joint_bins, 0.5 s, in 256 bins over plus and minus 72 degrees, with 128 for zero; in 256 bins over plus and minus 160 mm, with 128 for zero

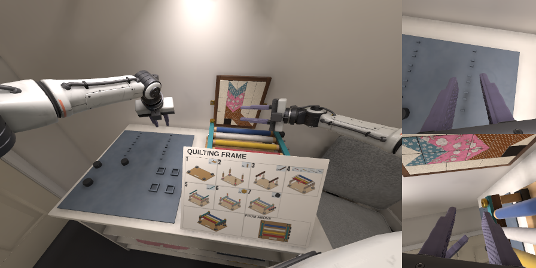R joints 60 76 -73 80 -10 38 10, 611 -376 233, 72 65 -24, -34 3 -94, 44. L joints 103 0 -112 54 89 -60 -127, 689 -2 201, 50 -4 -86, -9 -100 0, 37. Torso joints 405. Base. Head -17 40. Camera 151 -25 564, 73 -23 -64, -30 -96 0

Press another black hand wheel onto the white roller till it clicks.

128 128 128 128 128 128 128 87 128 128 128 128 128 128 128 73 128 128 128 158 128 128
